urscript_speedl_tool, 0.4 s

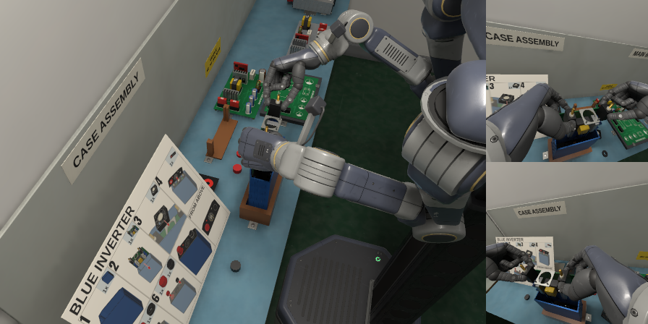R 88 646 678, -27 68 -68, -94 -4 34, 11, tips 15 29 124, 16 64 125, 7 45 63, -10 43 56, -22 42 51. L 56 646 573, 15 68 71, 97 4 -24, 11, tips 15 -28 124, 15 -64 126, 7 -45 63, -11 -42 56, -22 -42 51. Base. Camera 950, 2 79 62, 100 -2 0

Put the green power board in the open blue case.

speedl(in_tool([-0.009, -0.004, 0.021, 0.02, -0.08, -0.02]), a=5) # right
rq_move(255) # right
set_thumb([0.000, 0.000, 0.000]) # right
set_index([0.000, 0.000, 0.000]) # right
set_middle([0.000, 0.000, 0.000]) # right
set_ring([0.000, 0.000, 0.000]) # right
set_little([0.000, 0.000, 0.000]) # right
speedl(in_tool([-0.026, 0.006, 0.014, 0.02, 0.10, -0.02]), a=5) # left
rq_move(255) # left
set_thumb([0.000, 0.000, 0.000]) # left
set_index([0.000, 0.000, 0.000]) # left
set_middle([0.000, 0.000, 0.000]) # left
set_ring([0.000, 0.000, 0.000]) # left
set_little([0.000, 0.000, 0.000]) # left
set_base([0.000, 0.000, 0.000])
